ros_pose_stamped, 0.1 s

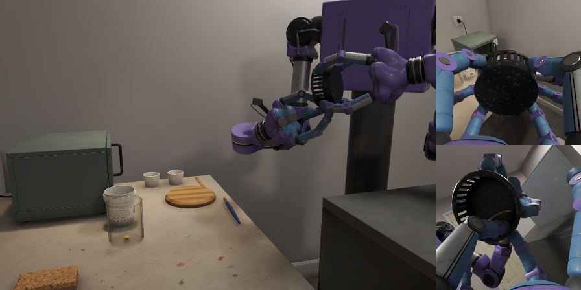R 482 -19 335, 4 91 42, 3 42 -91, 3, tips 0 -10 176, 121 0 175, 0 12 176, -126 0 173. L 481 -13 388, -4 -98 -19, -71 -11 69, 95, tips 0 56 179, 60 -1 179, -1 -59 179, -55 -1 179. Camera 1424 273 440, -81 -54 -21, -56 83 -1
right_pose: {position: {x: 0.4817, y: -0.0195, z: 0.3347}, orientation: {x: -0.540, y: 0.008, z: -0.021, w: 0.842}}
right_gripper: {position: 0.0026}
right_thumb: {thumb_x: 0.0000, thumb_y: -0.0102, thumb_z: 0.1762}
right_index: {index_x: 0.1206, index_y: 0.0000, index_z: 0.1745}
right_middle: {middle_x: -0.0004, middle_y: 0.0119, middle_z: 0.1759}
right_ring: {ring_x: -0.1263, ring_y: 0.0000, ring_z: 0.1726}
left_pose: {position: {x: 0.4807, y: -0.0126, z: 0.3881}, orientation: {x: 0.707, y: -0.311, z: 0.233, w: 0.591}}
left_gripper: {position: 0.0954}
left_thumb: {thumb_x: 0.0000, thumb_y: 0.0559, thumb_z: 0.1787}
left_index: {index_x: 0.0603, index_y: -0.0009, index_z: 0.1787}
left_middle: {middle_x: -0.0009, middle_y: -0.0590, middle_z: 0.1794}
left_ring: {ring_x: -0.0550, ring_y: -0.0006, ring_z: 0.1790}

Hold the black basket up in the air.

right_pose: {position: {x: 0.4811, y: -0.0325, z: 0.3339}, orientation: {x: -0.601, y: 0.017, z: -0.015, w: 0.799}}
right_gripper: {position: 0.0000}
right_thumb: {thumb_x: 0.0000, thumb_y: -0.0051, thumb_z: 0.1718}
right_index: {index_x: 0.1217, index_y: 0.0000, index_z: 0.1739}
right_middle: {middle_x: -0.0003, middle_y: 0.0110, middle_z: 0.1757}
right_ring: {ring_x: -0.1259, ring_y: 0.0000, ring_z: 0.1739}
left_pose: {position: {x: 0.4804, y: -0.0130, z: 0.3877}, orientation: {x: 0.670, y: -0.293, z: 0.249, w: 0.635}}
left_gripper: {position: 0.0808}
left_thumb: {thumb_x: 0.0000, thumb_y: 0.0453, thumb_z: 0.1764}
left_index: {index_x: 0.0459, index_y: 0.0002, index_z: 0.1761}
left_middle: {middle_x: 0.0002, middle_y: -0.0413, middle_z: 0.1754}
left_ring: {ring_x: -0.0399, ring_y: 0.0000, ring_z: 0.1751}
